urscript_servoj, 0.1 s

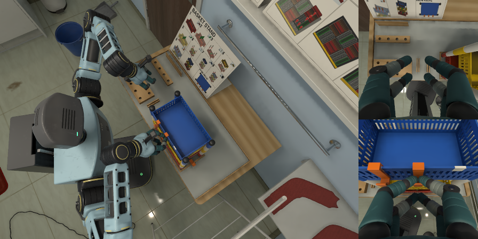R joints 148 48 -94 136 -75 74 -19, 354 -64 302, 63 24 -74, 37 -93 2, 0, tips 19 -8 129, 19 8 130, -19 4 130, -19 -6 130. L joints 141 62 -91 132 -69 107 2, 345 224 290, 42 17 -89, 38 -92 0, 22, tips 18 19 131, 19 -19 131, -19 -19 131, -19 19 131. Torso joints 642. Base. Camera 365 -226 1066, 10 29 -95, 98 -19 4
servoj([2.5826, 0.8309, -1.6400, 2.3805, -1.3142, 1.2920, -0.3346]) # right
rq_move(255) # right
set_thumb([0.019, -0.008, 0.129]) # right
set_index([0.019, 0.008, 0.130]) # right
set_middle([-0.019, 0.004, 0.130]) # right
set_ring([-0.019, -0.006, 0.130]) # right
servoj([2.4558, 1.0746, -1.5817, 2.3109, -1.2115, 1.8688, 0.0351]) # left
rq_move(205) # left
set_thumb([0.018, 0.019, 0.131]) # left
set_index([0.019, -0.019, 0.131]) # left
set_middle([-0.019, -0.019, 0.131]) # left
set_ring([-0.019, 0.019, 0.131]) # left
set_torso([0.642])
set_base([0.000, 0.000, 0.0000])

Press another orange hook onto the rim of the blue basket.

servoj([2.5809, 0.8288, -1.6381, 2.3717, -1.3065, 1.2967, -0.3430]) # right
set_thumb([0.019, 0.013, 0.118]) # right
set_index([0.019, -0.025, 0.107]) # right
set_middle([-0.019, -0.028, 0.106]) # right
set_ring([-0.019, 0.025, 0.107]) # right
servoj([2.4552, 1.0741, -1.5822, 2.3090, -1.2122, 1.8689, 0.0338]) # left
set_middle([-0.019, -0.018, 0.131]) # left
set_base([0.000, 0.000, -0.0002])
